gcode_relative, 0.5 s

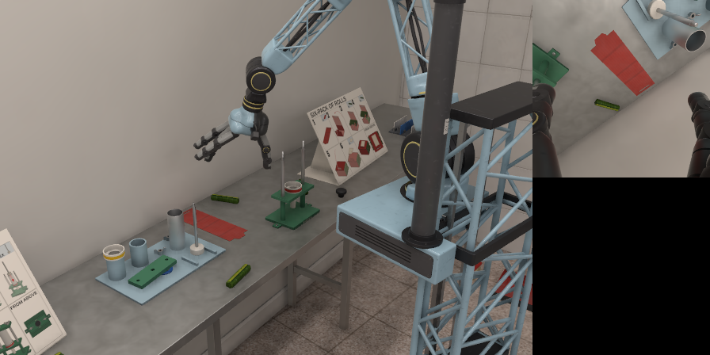R 584 227 1060, 27 10 -96, 46 86 22, 152, tips 0 -90 177, 30 124 157, 0 91 178, -30 124 157. Base. Camera -696 1162 1729, 70 -57 -42, -64 -77 -1

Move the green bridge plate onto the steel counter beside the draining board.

G91 G1 X-5.9 Y134.5 Z-27.3 A-5.4 B0.4 C23.1 S152.3
